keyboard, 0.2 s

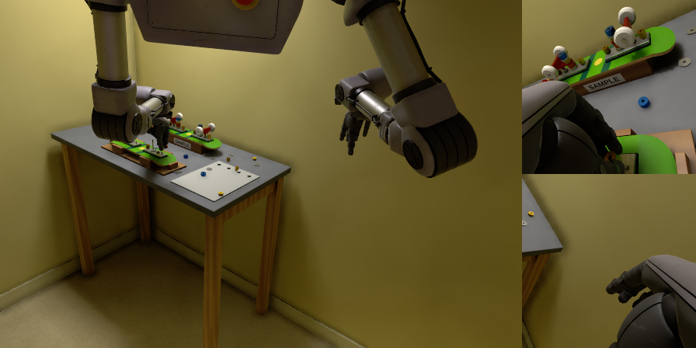R 286 342 979, 0 100 0, 9 0 100, 96, tips 15 -12 123, 26 105 124, 5 106 125, -16 106 122, -40 102 103. L -319 487 1208, 1 100 0, -10 0 -99, 5, tips 15 -38 124, 21 -57 125, 5 -58 125, -12 -43 56, -28 -40 50. Base. Camera 1348, 4 43 90, 100 -8 0

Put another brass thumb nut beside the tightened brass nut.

L> d1 f3 q1 x5
